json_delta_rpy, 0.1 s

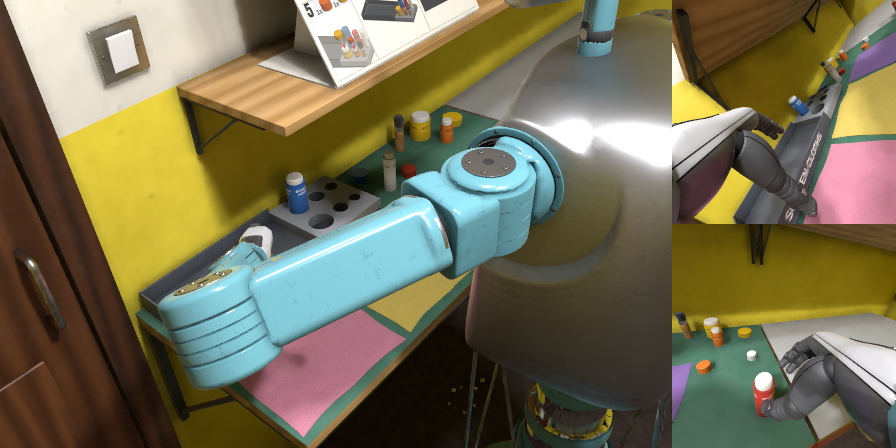R 286 -568 102, 42 42 -80, 74 -67 4, 55, tips 15 12 124, 21 81 126, 4 82 125. L 459 244 117, 27 -26 -93, -68 63 -37, 96, tips 15 12 123, 21 -106 124, 4 -106 125. Base. Camera -217 738 813, 57 -57 -60, -75 -66 -9

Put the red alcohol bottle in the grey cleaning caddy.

{"right": {"position": {"x": 2.5, "y": 2.5, "z": -4.8}, "grip": 0.51, "index": {"index_x": 0.0, "index_y": -1.2, "index_z": 0.0}}}
